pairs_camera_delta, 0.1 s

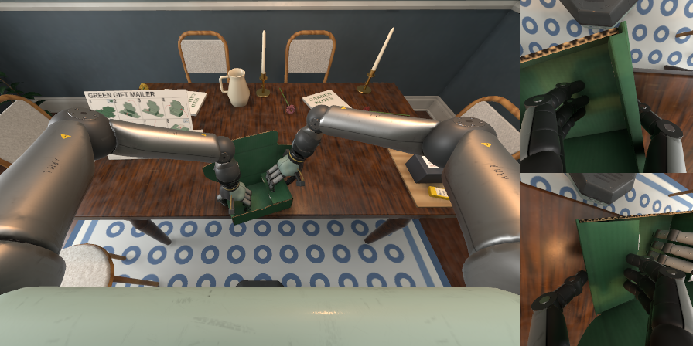R 78 40 772, -30 62 73, -90 7 -42, 52, tips 0 -36 144, 23 36 146, 0 34 146, -23 34 146. L -95 123 790, 2 57 82, -100 0 2, 56, tips 0 41 145, 23 -40 146, 0 -33 146, -23 -39 146. Base. Head 0 55. Camera 1498, 0 -57 -82

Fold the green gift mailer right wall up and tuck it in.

R: position x=-3 y=+0 z=+1 rotation rx=+0.3 ry=-0.4 rz=+0.3 grip=-1 thumb thumb_x=+0 thumb_y=+1 thumb_z=+0 index index_x=+0 index_y=+2 index_z=+0 middle middle_x=+0 middle_y=+1 middle_z=+0 ring ring_x=+0 ring_y=+2 ring_z=+0 | L: position x=-1 y=+11 z=+5 rotation rx=-0.5 ry=-0.8 rz=+1.6 grip=-15 thumb thumb_x=+0 thumb_y=-7 thumb_z=-1 index index_x=+0 index_y=-1 index_z=+1 middle middle_x=+0 middle_y=-1 middle_z=+1 ring ring_x=+0 ring_y=+0 ring_z=+1 | base forward=+0 left=+0 turn_left=+0.0 | head pan=+0.1 tilt=+0.0
